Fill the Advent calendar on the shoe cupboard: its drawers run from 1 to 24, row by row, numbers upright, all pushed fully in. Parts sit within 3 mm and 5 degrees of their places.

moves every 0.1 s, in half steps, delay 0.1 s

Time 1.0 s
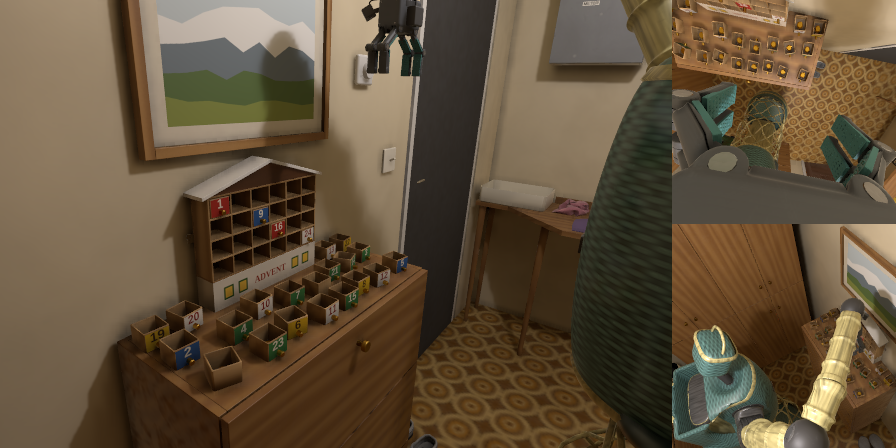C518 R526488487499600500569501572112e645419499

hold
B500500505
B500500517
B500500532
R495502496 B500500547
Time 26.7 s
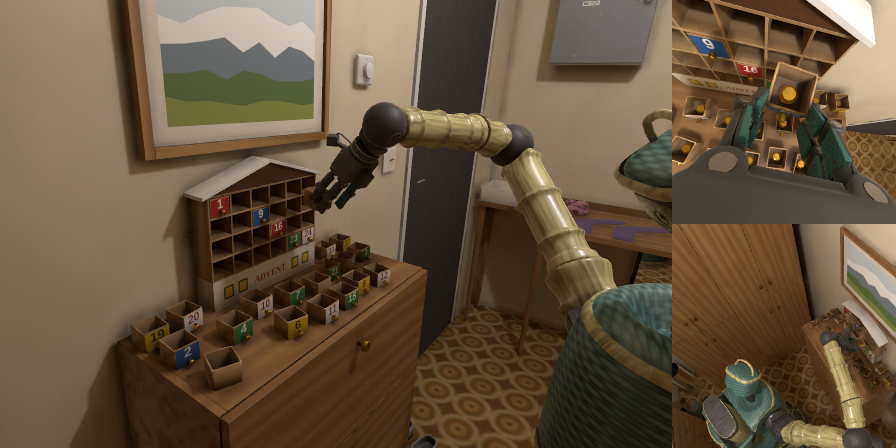C518 R491556480454578544570501572049e613529527

R466488506501500503500e477498492
R480494508
R491500508
hold
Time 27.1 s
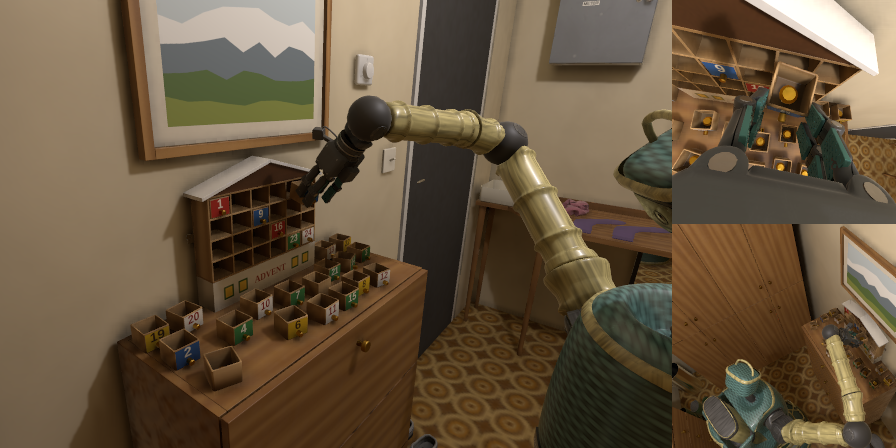C518 R484554481454577544570501572049e608527524

R501498498
hold
hold
R499500504
R496498507
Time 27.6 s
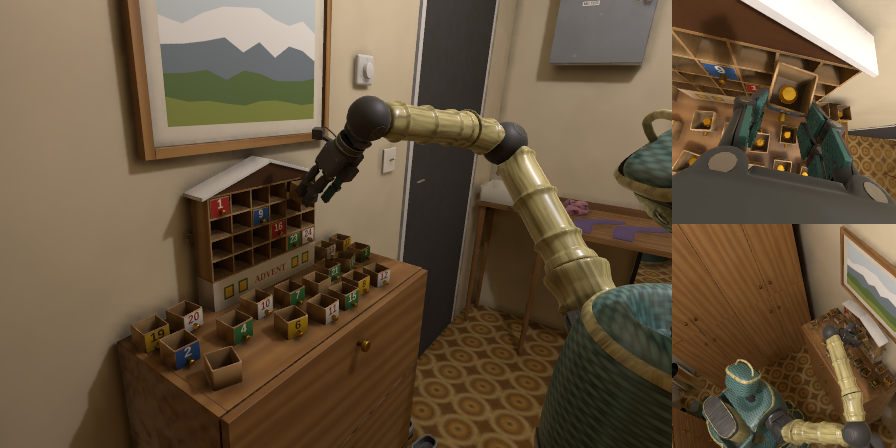C518 R484554481453577544570501572049e608527524

R493500508
R492500504
R492504499
R493506496
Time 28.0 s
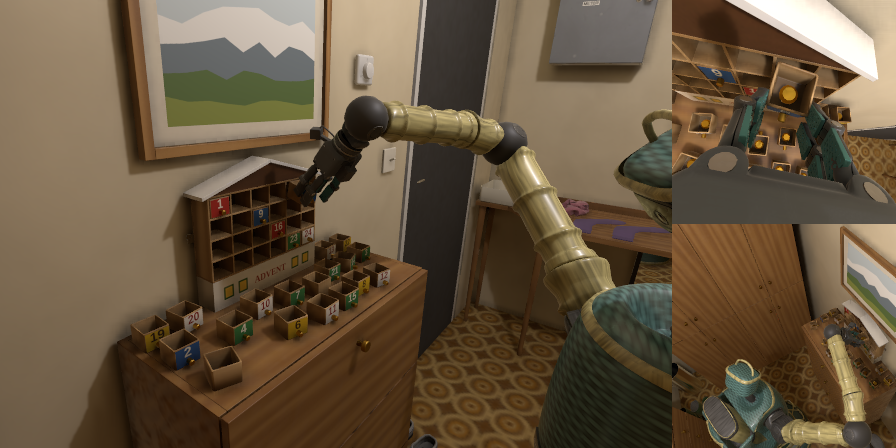C518 R483554483454577544570501572049e607528524

R493508496
R495506496500496500500
R494502500497494497500
R492498504494490494500
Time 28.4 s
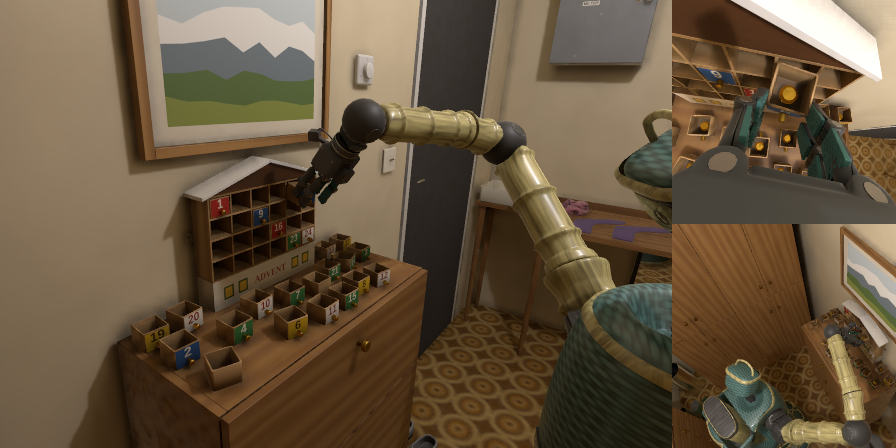C518 R482555483454576545570501571049e607527524

R490498505494490492500
R491498503494490494500
R491498503494490494500
R490496505494488494500
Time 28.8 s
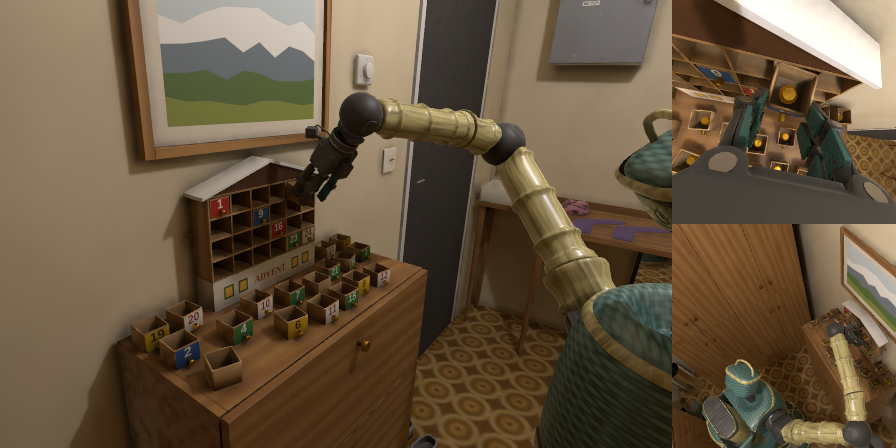C518 R481554484456580540567500574049e606528524

R490496505494490494500
R492496506494490494500e492514510
R492496506496490494500
R492496506496492494500
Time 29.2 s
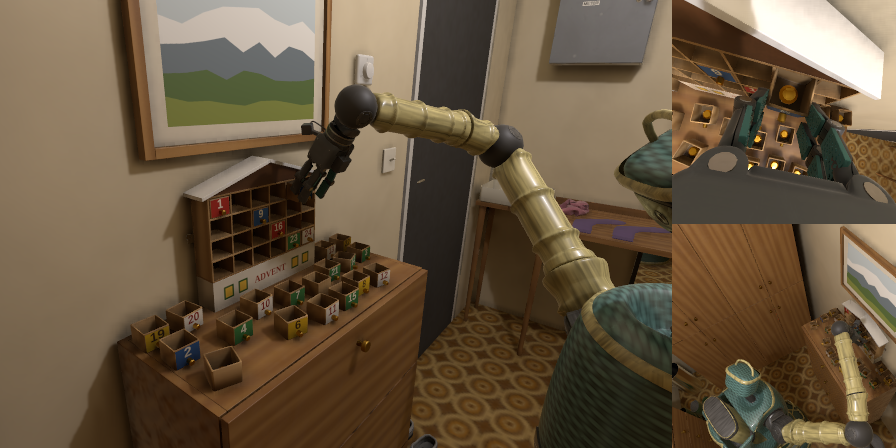C518 R480553486458584534563500578049e605530526

R492496504496492494500
R491496503
R488498504
R488500504
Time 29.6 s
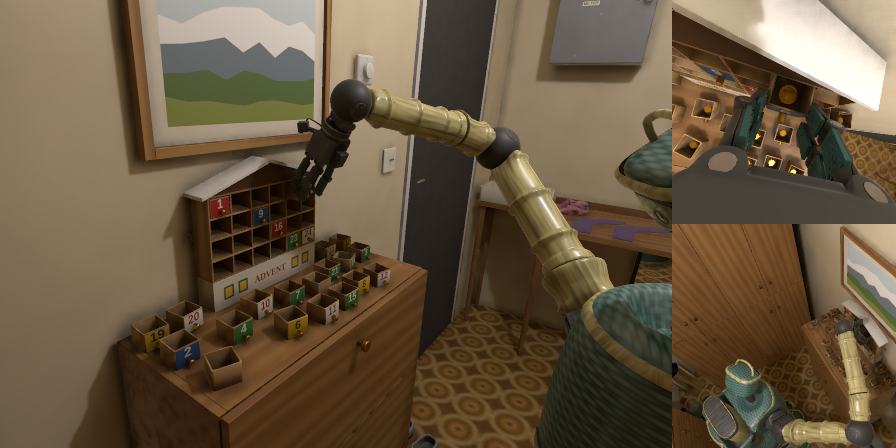C518 R479552488460587530559500581049e604531526

R488500504
R488500504
R491498503
hold
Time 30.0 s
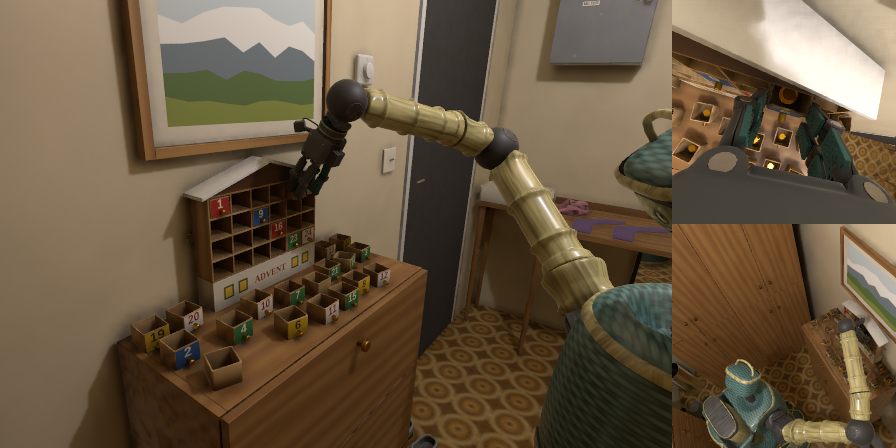C518 R477552490460587530559500581049e603531526

hold
R497500497500500500512
hold
hold
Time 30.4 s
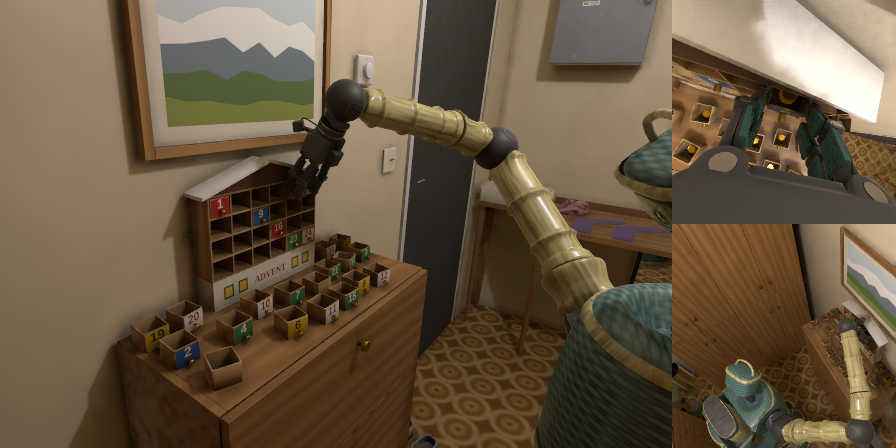C518 R477552490460587529559500580050e603531526

hold
R504498499
R515504488
R526510479e516506509
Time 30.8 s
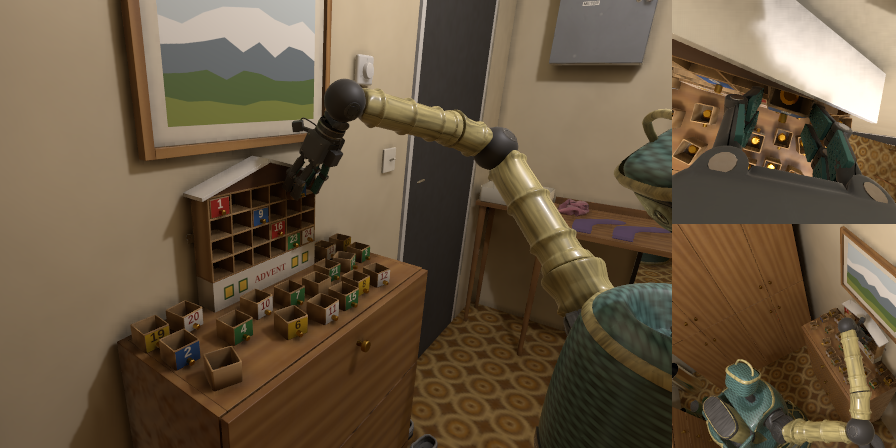C518 R476552490460587529559500581061e603531526

R525508481
R514506490500500500500
R506502496
hold
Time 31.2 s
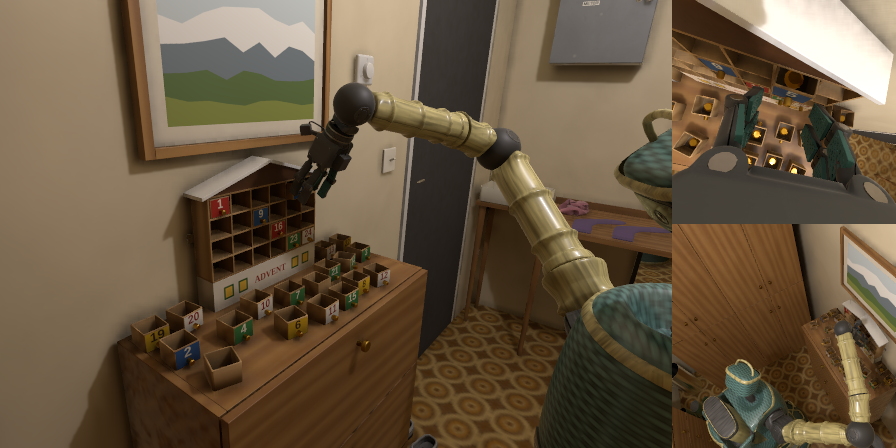C518 R481554486460587530559500581061e605532527

hold
R500502500500500500468
hold
hold
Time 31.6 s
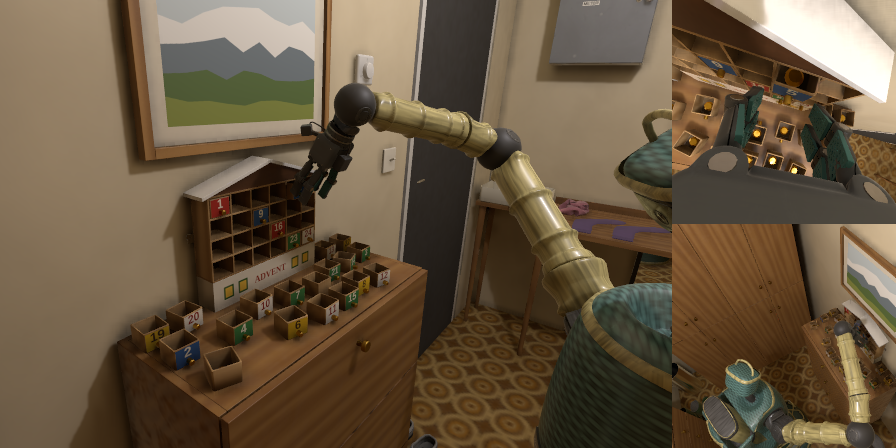C518 R481554486460587529559500581059e606532527

hold
R498498499
R490498505
R481500513
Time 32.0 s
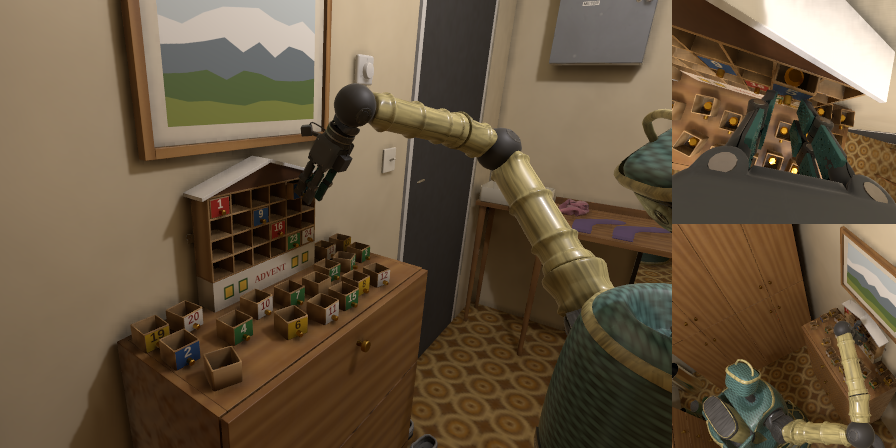C518 R481554486460587529559500581029e606532527

R478500516
R478500516
R484498509
R490498505
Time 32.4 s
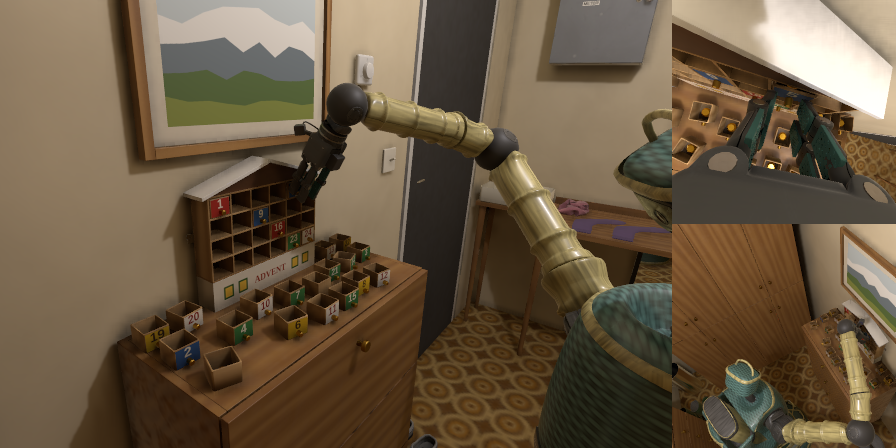C518 R477554490460587529559500581029e603532526

hold
hold
R503500497e503506505
R515500486
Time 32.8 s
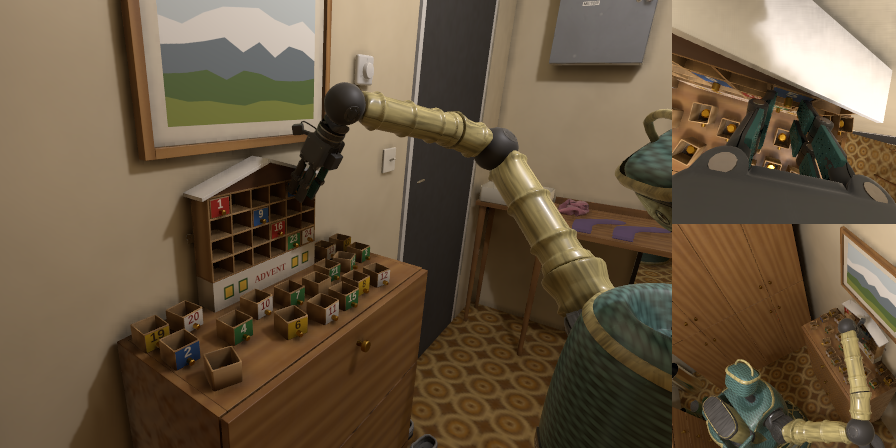C518 R476554490460587529559500580030e603532526

R530508461
R535516438500504500533
R527532418500508500500e492484485
R513546410500508500500e473484479
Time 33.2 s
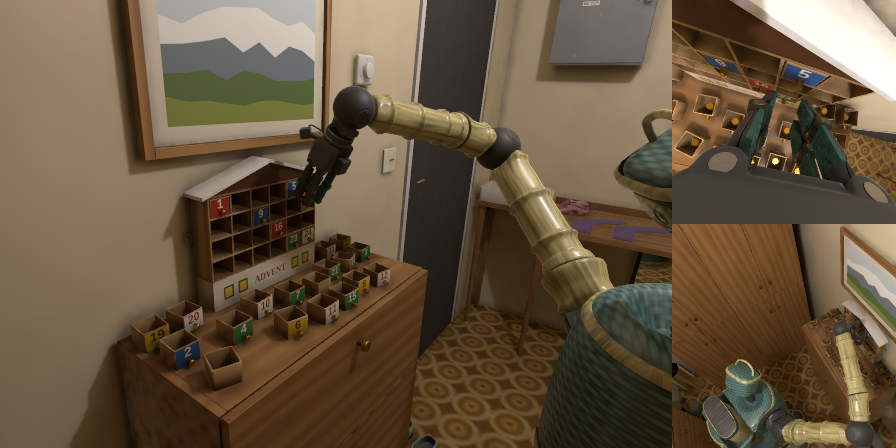C518 R482556483460587530560500580030e605531526

R506552407500508500500e463480471
R504552404500510500500e458476463
R502554404500510500500e453474457
R502554406499510497500e452474455
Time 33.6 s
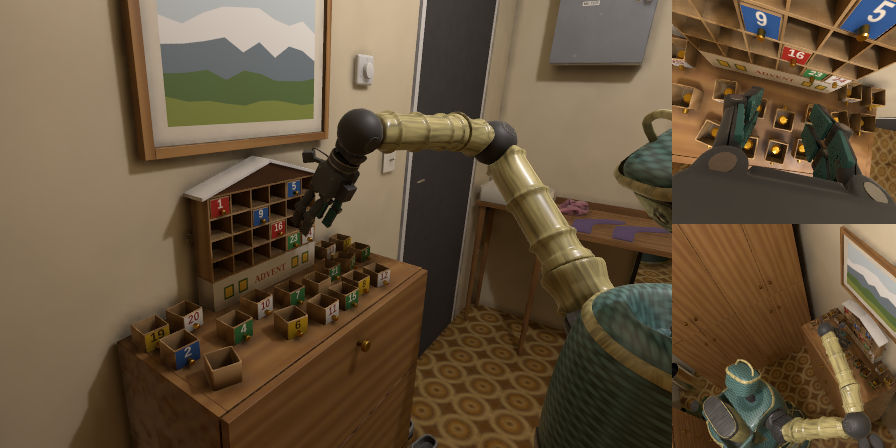C518 R484566463462586533566500575062e598526520

R504552406499510497500e449474451
R504550406500510500500e447476449
R504552406500510500500e445478444
R503552408498508499500e444480441
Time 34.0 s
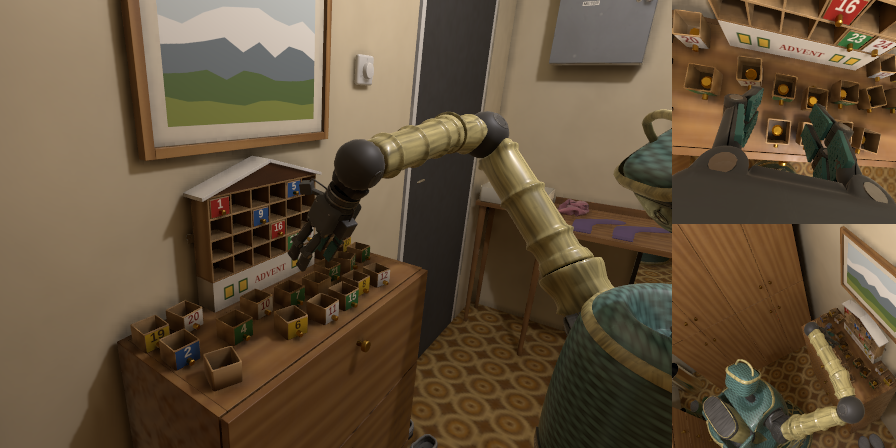C518 R485578442465586536572500570062e587520509

R503548415498508499500e447484444
R502544423498508499500e451488446
R502536437500506500500e459492453
R502526450500504500500e468494462
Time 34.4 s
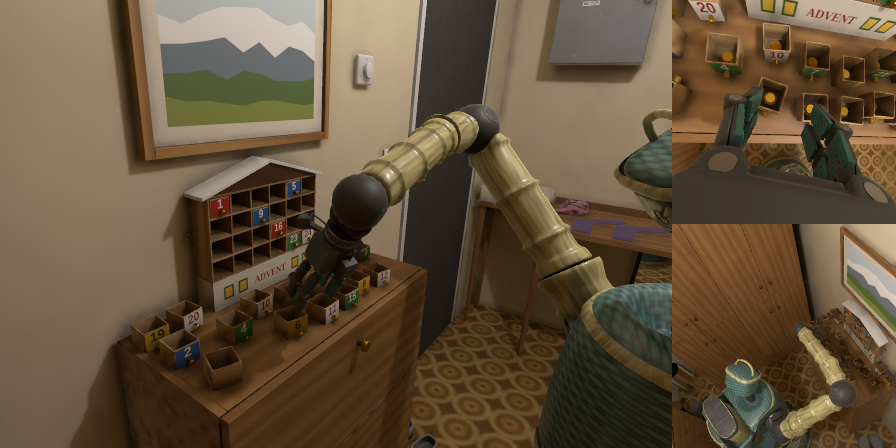C518 R485589424468587538576500565062e575516496

R503518465
R501512479498502499500
R501506492
hold
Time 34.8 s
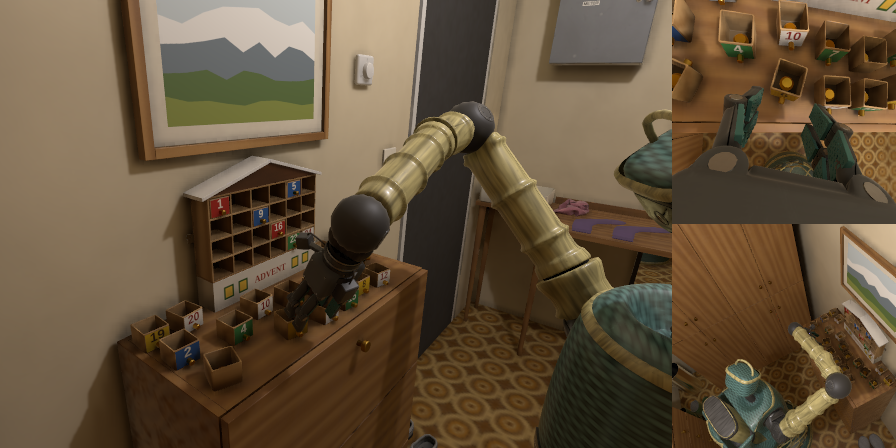C518 R486593416469587539578500563062e570515489

R501500498
hold
R498502499
R497510503
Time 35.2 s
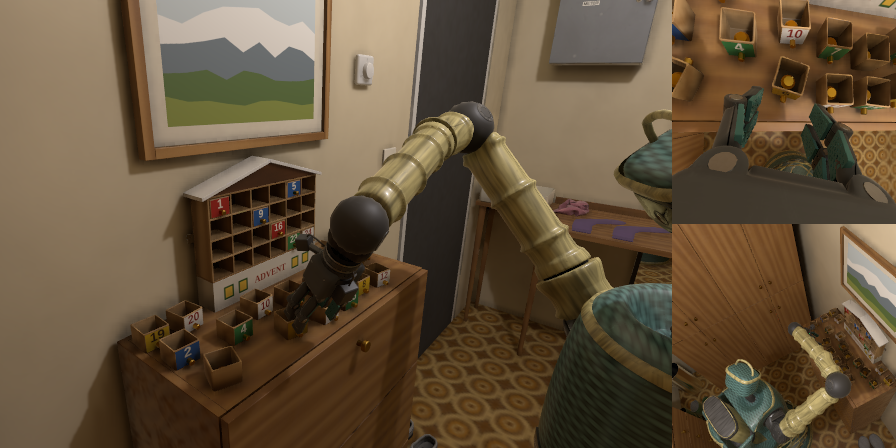C518 R486593415469587539578500563062e570515489

R493522508500502500500
R487538513e484516505
R482546515500502500500e478520510
R481540519e482518509
